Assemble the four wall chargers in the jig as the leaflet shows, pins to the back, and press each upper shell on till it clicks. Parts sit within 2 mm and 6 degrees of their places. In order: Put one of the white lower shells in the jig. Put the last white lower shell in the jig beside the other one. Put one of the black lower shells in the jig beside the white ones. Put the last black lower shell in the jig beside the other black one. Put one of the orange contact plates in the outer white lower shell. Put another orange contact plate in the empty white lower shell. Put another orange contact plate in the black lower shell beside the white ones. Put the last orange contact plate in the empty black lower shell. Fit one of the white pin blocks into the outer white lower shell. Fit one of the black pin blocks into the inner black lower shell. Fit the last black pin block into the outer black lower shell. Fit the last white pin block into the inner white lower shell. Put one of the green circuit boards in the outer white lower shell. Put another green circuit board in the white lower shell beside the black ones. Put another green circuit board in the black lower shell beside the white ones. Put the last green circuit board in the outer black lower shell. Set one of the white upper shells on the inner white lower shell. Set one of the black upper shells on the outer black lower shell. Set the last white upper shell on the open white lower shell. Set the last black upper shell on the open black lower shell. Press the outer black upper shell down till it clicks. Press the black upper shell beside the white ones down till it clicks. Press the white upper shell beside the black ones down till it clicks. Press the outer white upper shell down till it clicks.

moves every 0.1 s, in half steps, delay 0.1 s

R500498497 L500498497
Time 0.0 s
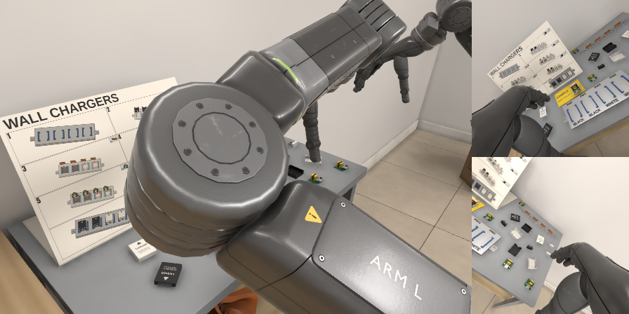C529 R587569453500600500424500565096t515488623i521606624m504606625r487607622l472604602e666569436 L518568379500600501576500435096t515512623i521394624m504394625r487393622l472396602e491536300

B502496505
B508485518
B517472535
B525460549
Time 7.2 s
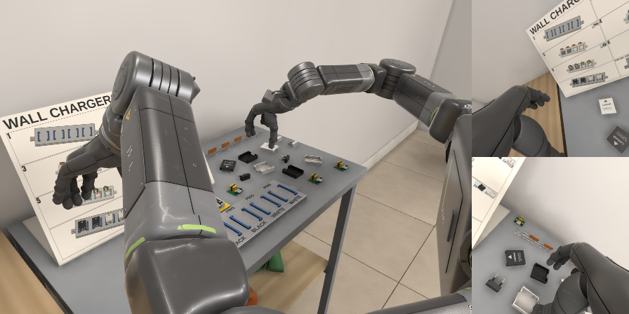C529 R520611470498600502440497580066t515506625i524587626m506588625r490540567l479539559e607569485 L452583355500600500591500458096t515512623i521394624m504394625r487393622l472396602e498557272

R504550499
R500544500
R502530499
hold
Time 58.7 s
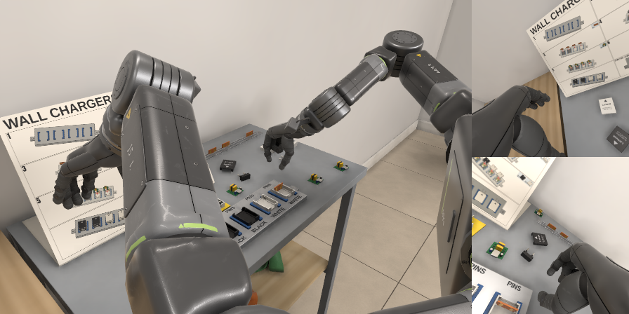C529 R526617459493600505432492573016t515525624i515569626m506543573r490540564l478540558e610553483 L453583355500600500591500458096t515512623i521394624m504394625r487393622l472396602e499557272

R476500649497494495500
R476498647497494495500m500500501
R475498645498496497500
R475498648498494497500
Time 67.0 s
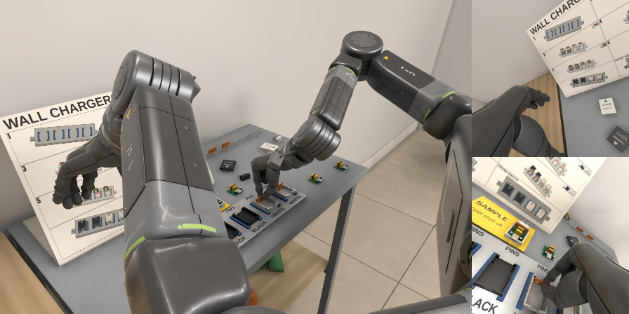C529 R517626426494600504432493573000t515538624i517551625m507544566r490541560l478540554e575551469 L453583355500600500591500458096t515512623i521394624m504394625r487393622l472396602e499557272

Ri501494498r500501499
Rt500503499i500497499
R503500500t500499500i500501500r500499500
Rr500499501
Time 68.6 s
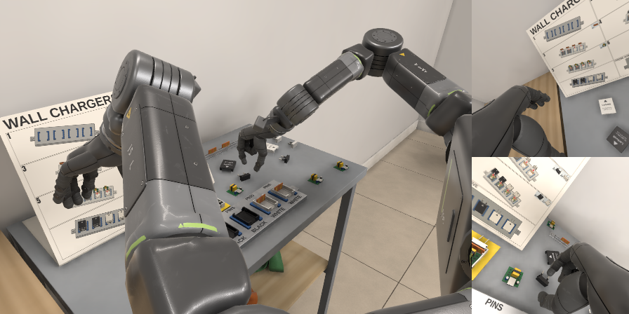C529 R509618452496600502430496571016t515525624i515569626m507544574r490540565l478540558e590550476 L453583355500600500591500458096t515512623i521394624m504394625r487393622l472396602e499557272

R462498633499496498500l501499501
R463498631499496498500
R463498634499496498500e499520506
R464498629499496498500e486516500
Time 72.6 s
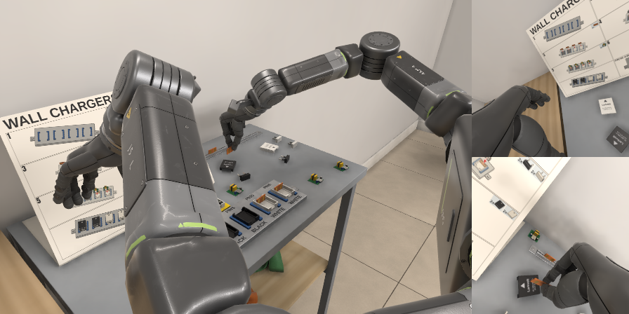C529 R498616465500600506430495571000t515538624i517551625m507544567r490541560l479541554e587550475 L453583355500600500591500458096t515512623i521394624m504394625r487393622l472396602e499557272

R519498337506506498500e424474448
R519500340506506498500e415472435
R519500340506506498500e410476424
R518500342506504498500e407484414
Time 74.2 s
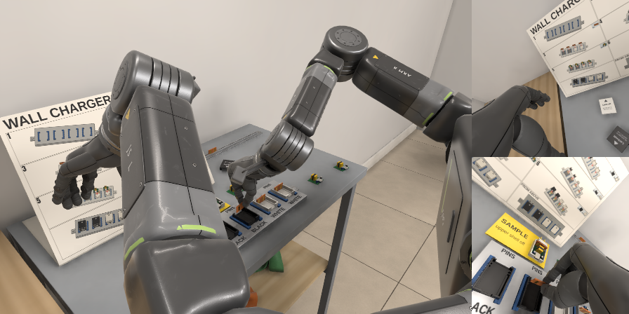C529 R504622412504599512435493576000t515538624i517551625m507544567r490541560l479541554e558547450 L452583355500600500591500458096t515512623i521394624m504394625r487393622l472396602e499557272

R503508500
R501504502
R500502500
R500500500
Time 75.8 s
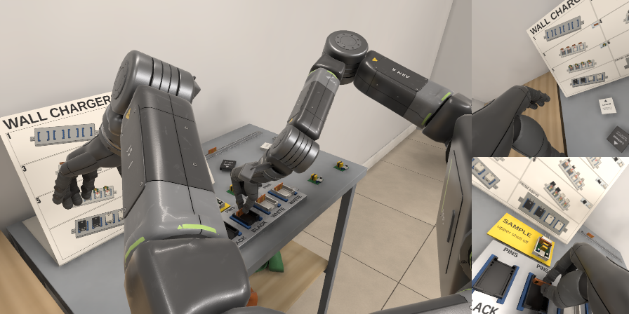C529 R504626413496600503436495576000t515538624i517551626m507544566r490542559l478541553e561549455 L453583355500600501591500458096t515512623i521394624m504394625r487393622l472396602e499557272

hold
R502498503
hold
hold
hold
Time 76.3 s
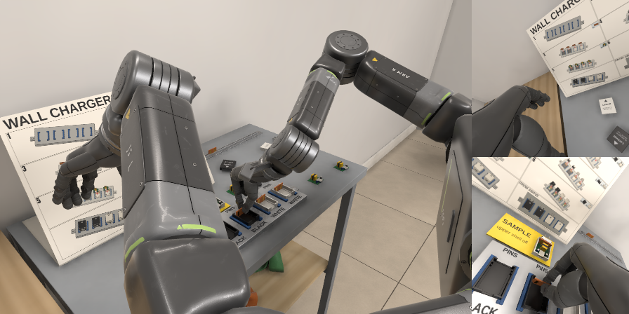C529 R504626413496600503436495576000t515538624i517551626m507544566r490542559l478541553e561549455 L453583355500600501591500458096t515512623i521394624m504394625r487393622l472396602e499557272

R503500500t501503499i500498499
Rt499500500i500501500
R503500500t500499500
R503500500t500499500i500503501
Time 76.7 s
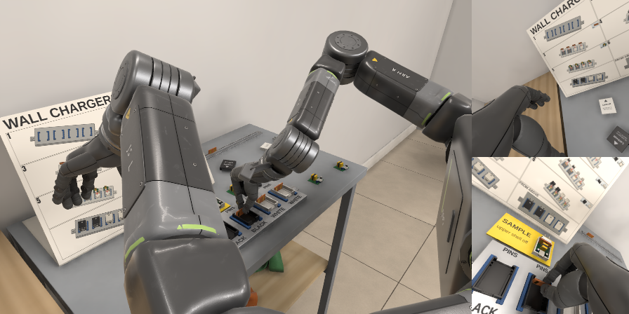C529 R504626413496600503436495576000t515537624i517550625m507544566r490542559l478541553e561549455 L453583355500600501591500458096t515512623i521394624m504394625r487393622l472396602e499557272

Rt501499500i500504501
R503496500t500498500i499505501
R503482500t500492500i498512500m500500503r500500502l500500502
R500464507t500487500i497521501m500500505r500499505
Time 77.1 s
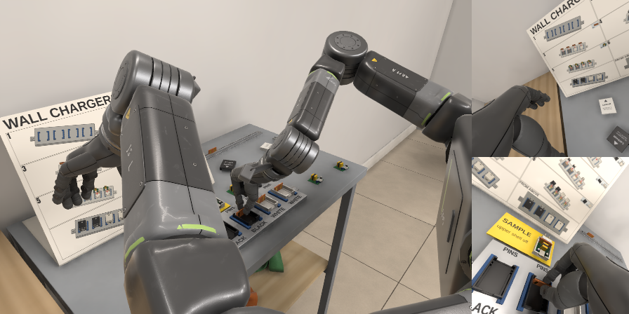C529 R504626413496600503436495576000t515535625i517551626m507544566r490542559l478541553e561549455 L453583355500600500591500458096t515512623i521394624m504394625r487393622l472396602e499557272

R492454540500498500500t500490500i498517500m500500506
R482454579t500496500i499507499m499500505r500499504l500500502
R474470612499496498500i500500499m499500502e563498558
R470486627499494498500m500500502r500500502e564504555
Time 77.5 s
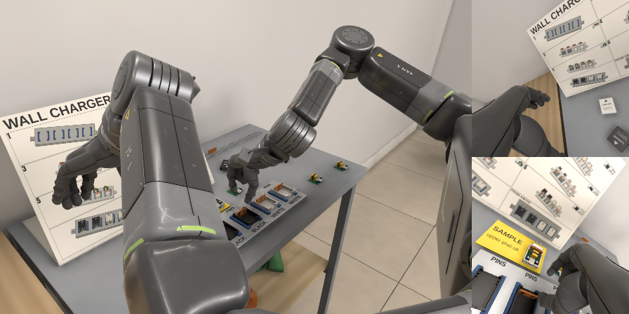C529 R503619420496600503435495576018t515524625i515570626m507544572r490541564l478541555e566547460 L453583354500600501591500458096t515512623i521394624m504394625r487393622l472396602e499557272

R467496636499494498500m500500501r500500502l500500502
R467496636499494498500
R467496636499494498500l501498503
R468498635499492498500e535522529
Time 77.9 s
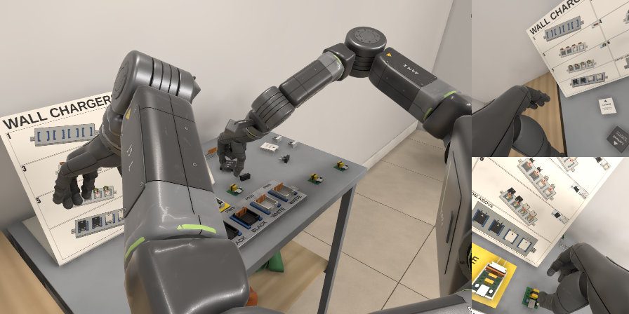C529 R496618445498600502432497573016t515524625i515569626m506543574r490541566l478541558e578549470 L453583355500600500591500458096t515512623i521394624m504394625r487393622l472396602e498557272

R468500635499492498500l501499501e522522521
R467498634500494500500e514518512
R467502634500494500500
R469504625500496500500
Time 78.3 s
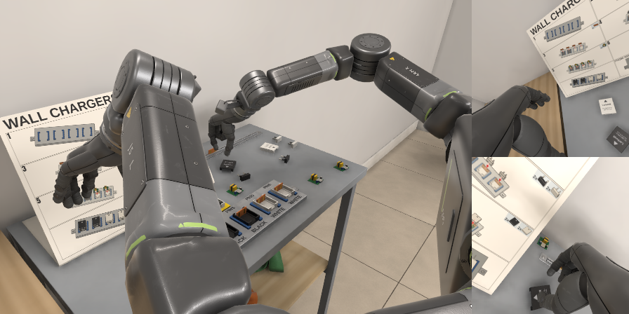C529 R489618472500600500428500570016t515525625i515569626m506543574r490541566l479539560e583553474 L453583355500600500591500458096t515512623i521394624m504394625r487393622l472396602e499557272

R476516601500496500500
R483524566
R492520533
hold
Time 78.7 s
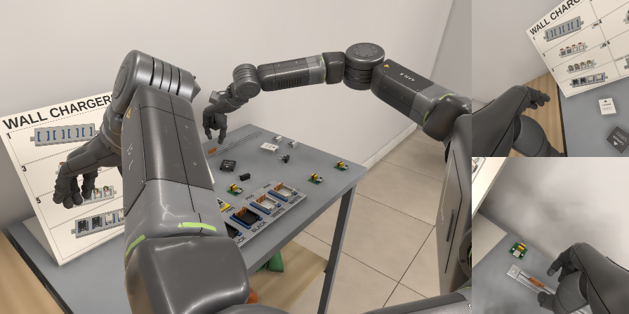C529 R484621493500600500427500568016t515525625i515569626m506543574r490541566l479539560e581560475 L453583355500600500591500458096t515512623i521394624m504394625r487393622l472396602e499557272

hold
hold
hold
hold
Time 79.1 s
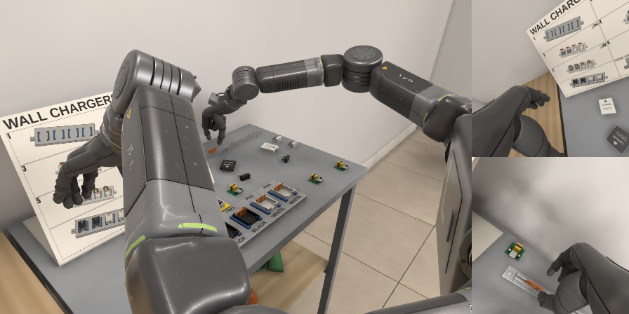C529 R484622494500600500427500568016t515525625i515569626m506543574r490541566l479539560e581560475 L453583355500600500591500458096t515512623i521394624m504394625r487393622l472396602e499557272

R499498496
hold
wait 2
R503518498t500504500i500497500
R505536497t500506500i500494500
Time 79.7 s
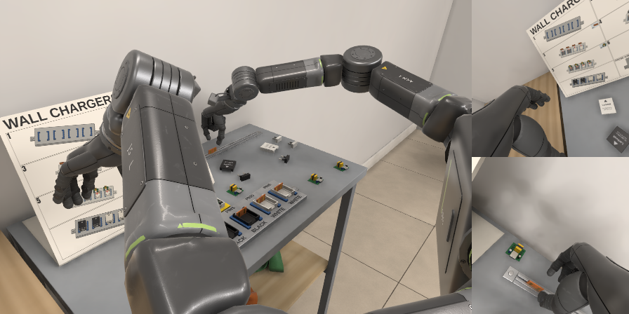C529 R483622493500600500427500568016t515525625i515569626m506543574r490541566l479539560e580560475 L453583355500600500591500458096t515512623i521394624m504394625r487393622l472396602e499557272

R504542499t500506500
R503528500t500505500i500494500
Rt500505500i501494500
Rt500505500i501494500
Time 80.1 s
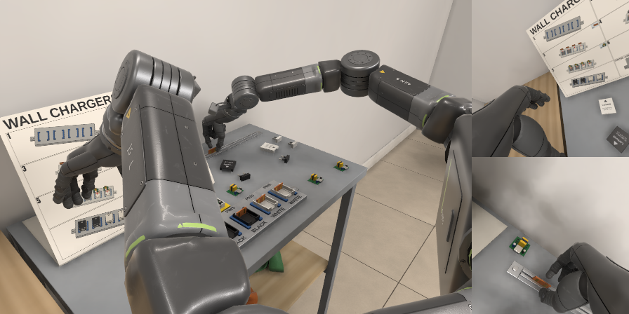C529 R484629493500600500427500568006t515532625i515562626m506543574r490541566l479539560e580564475 L453583355500600500591500458096t515512623i521394624m504394625r487393622l472396602e499557272

R502498499t500505500i501494500
R502498499t500505500i501494500
Rt500505500i501494500
R502488499t500506499e498490497
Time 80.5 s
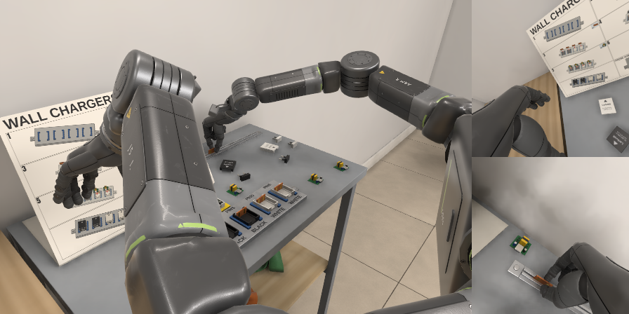C529 R484629493500600500427500568000t515537625i516555626m506543574r490541566l479539560e580564475 L453583355500600500591500458096t515512623i521394624m504394625r487393622l472396602e499557272

R502474499t500503499i500496499
R506452484t500506497i500493497m500500498r500500498l500500498
R516434457502500499500i501493497m500500497r500500497
R527434424503502500500t500507498i501493498m500500497l500500497
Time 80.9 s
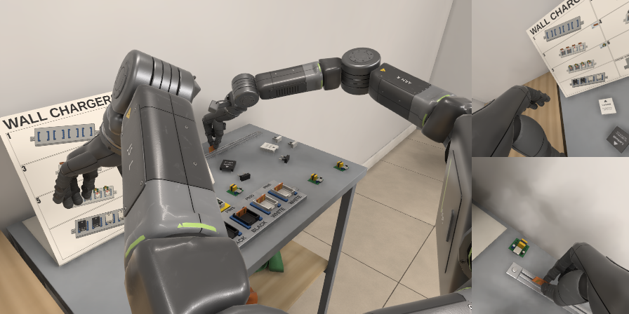C529 R484626492500600500427500568000t515539624i516553626m506544574r490541566l479539559e581561475 L453583355500600500591500458096t515512623i521394624m504394625r487393622l472396602e499557272

R538456392504504499500m500500497r500500497e516456498
R541482371504504499500t501506499m500500497r499500497l500500498e503462490
R539494362506504498500m500500497l500501498e488468484
R531500358506506498500m500500497r500501497e466474473
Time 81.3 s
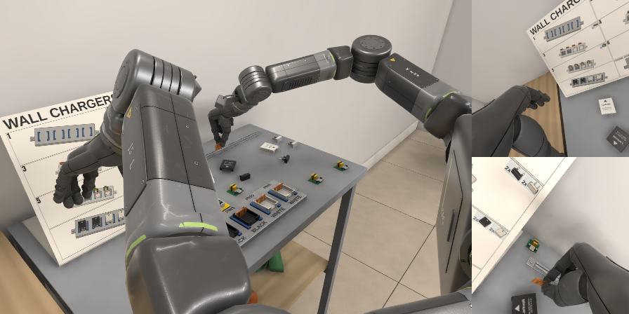C529 R491616471499600503428497569000t515539625i517552626m506544569r490540562l479539556e584551474 L453583355500600500591500458096t515512623i521394624m504394625r487393622l472396602e499557272

R523502356506506498500e449478463
R512498354506506498500e433474447
R509500357506504498500e425476436
R501500357506504498500t501507498l500501499e417484424
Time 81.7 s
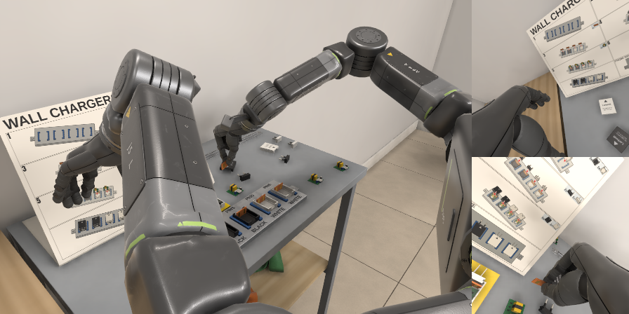C529 R495617444500600508431494572000t515539625i517552626m506544567r490541559l478540555e572547465 L453583355500600500591500458096t515512623i521394624m504394625r487393622l472396602e498557272

R495496359504504499500e417486414
R491500357503504498500e415496404
R492502364503504498500e422502401
R493504375502504499500e433504403
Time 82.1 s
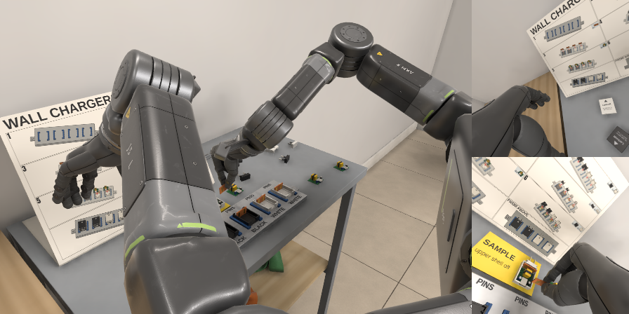C529 R494616420501599511433492574000t515539625i517552626m506544567r490541559l478541554e561545452 L453583355500600500591500458096t515512623i521394624m504394625r487393622l472396602e499557272

R495506403503502500500e454504425
R499510440
R501504474500500500500
hold
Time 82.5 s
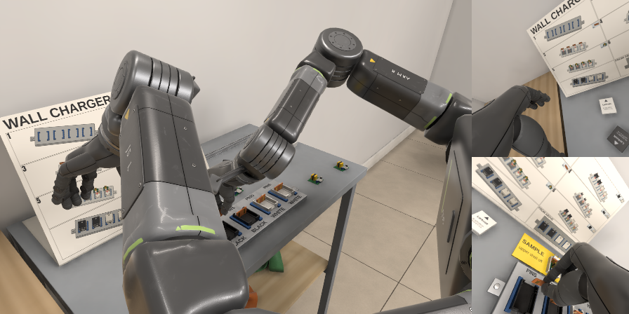C529 R492618399502599513434491574000t515539625i517552626m506544567r490541559l478541554e550546436 L453583354500600501591500458096t515512623i521394624m504394625r487393622l472396602e499557272

hold
R503498500
R502500499501500502500
R502510499503502505500
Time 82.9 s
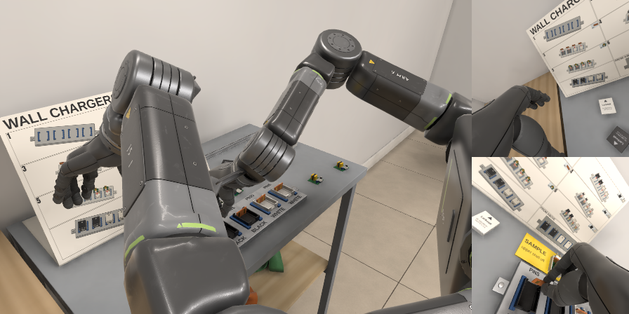C529 R492618399502599513434492575000t515539625i517552626m506544567r490541559l478541554e550546436 L453583355500600500591500458096t515512623i521394624m504394625r487393622l472396602e499557272

R503520500507504507500
R504522502505504507500
R504520502
R501514502501502502500
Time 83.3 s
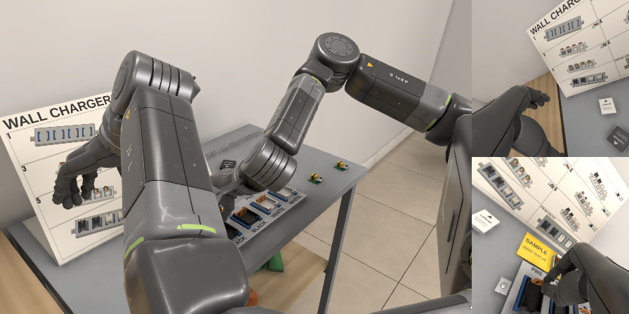C529 R492622399499599516436487576000t515539625i517552626m506544567r490541559l478541554e548548434 L453583355500600501591500458096t515512623i521394624m504394625r487393622l472396602e499557272

R503510500
R500504500
hold
R502500499
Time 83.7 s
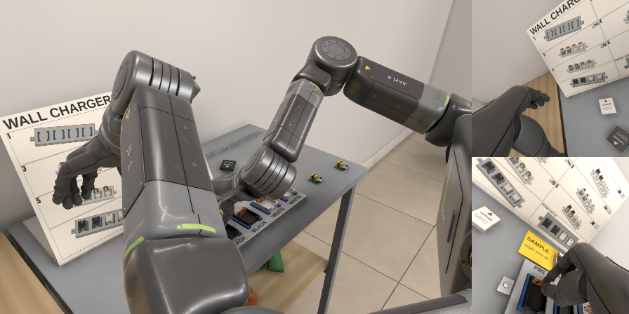C529 R492624399498599517437486576000t515539625i517552626m506544567r490541559l478541554e548549434 L453583355500600500591500458096t515512623i521394624m504394625r487393622l472396602e499557272

R503500498
hold
R501500502498498501500
R502502503495500506500
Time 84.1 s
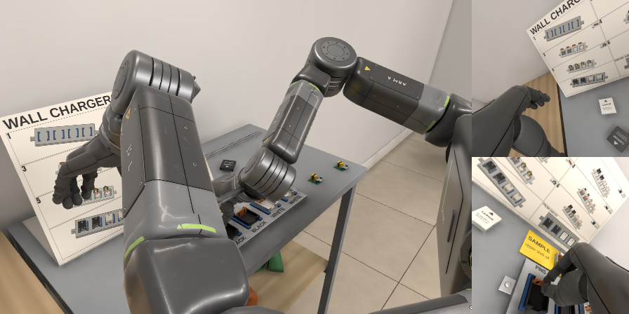C529 R492625398498599517437486576000t515539625i517552626m506544567r490541559l478541554e547550433 L453583355500600500591500458096t515512623i521394624m504394625r487393622l472396602e499557272

R506506505488500511500
R507506507486500512500
R507504507488500511500
R505500504493500507500
